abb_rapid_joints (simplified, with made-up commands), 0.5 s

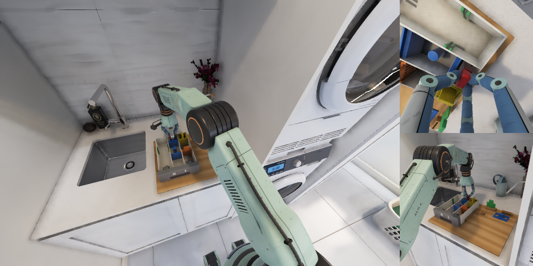R joints -15 45 54 -2 74 15, 612 169 82, -1 -1 -100, 100 1 -1, 10, tips 0 -19 147, 6 7 143, -8 7 143. Torso joints 274. Base. Head -18 43. Camera 51 185 609, 69 -22 -69, -31 -95 0
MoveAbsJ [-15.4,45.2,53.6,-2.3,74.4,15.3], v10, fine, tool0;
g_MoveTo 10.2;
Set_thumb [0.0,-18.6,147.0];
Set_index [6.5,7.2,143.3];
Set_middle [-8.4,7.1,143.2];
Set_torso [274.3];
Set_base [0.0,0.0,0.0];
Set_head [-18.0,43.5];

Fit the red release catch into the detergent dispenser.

MoveAbsJ [-15.5,44.9,53.4,-2.3,74.9,15.3], v10, fine, tool0;
g_MoveTo 20.9;
Set_thumb [0.0,-26.7,147.0];
Set_index [15.0,11.8,144.2];
Set_middle [-16.5,11.3,144.1];
